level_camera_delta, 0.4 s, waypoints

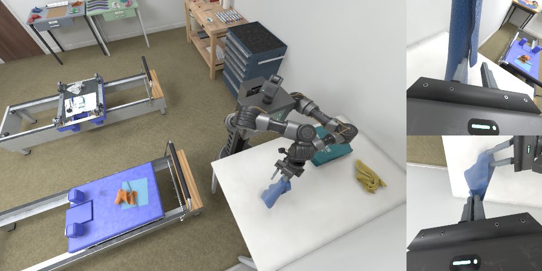R 404 848 283, 1 97 -24, 77 15 62, 4. L 429 1043 339, -60 42 -68, -75 0 66, 32. Base. Camera 2081, -2 84 54, 100 2 0

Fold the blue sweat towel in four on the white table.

R500500500500500500499 L482512480500500500500 B500500500
